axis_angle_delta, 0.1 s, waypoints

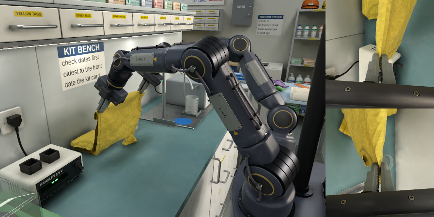R 677 -129 255, 55 1 -84, 84 3 55, 4. L 668 163 254, 55 2 -84, -84 -3 -55, 3. Base. Camera 58 833 567, 44 -84 -33, -89 -46 1

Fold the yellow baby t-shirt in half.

right position: -1.6 -0.1 -0.7; rotation: -0.16 0.99 -0.04 1.7; gripper: 0.1
left position: -1.6 0.1 -0.8; rotation: 0.06 1.00 -0.02 1.9; gripper: 0.2
base: 0.1 0.1 -0.1
